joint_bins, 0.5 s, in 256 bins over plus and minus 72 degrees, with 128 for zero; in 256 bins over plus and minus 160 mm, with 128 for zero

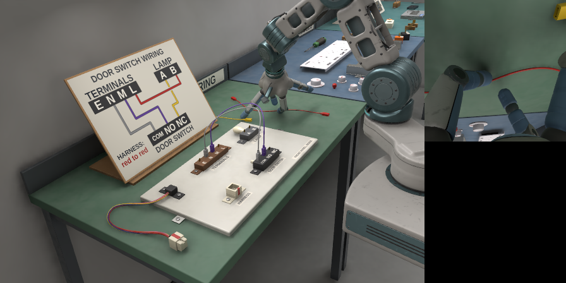R joints 35 -41 24 114 27 27 19, 612 -188 28, 24 -38 -89, 84 -39 39, 20, tips 0 -19 158, 125 0 137, 0 20 158, -124 0 138. Torso joints 558. Base. Camera -187 862 601, 65 -60 -47, -70 -71 -8

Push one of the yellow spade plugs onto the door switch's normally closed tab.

130 127 124 133 126 128 128 32 128 128 128 128 128 128 128 128 128 128 128 128 128 128 128 128
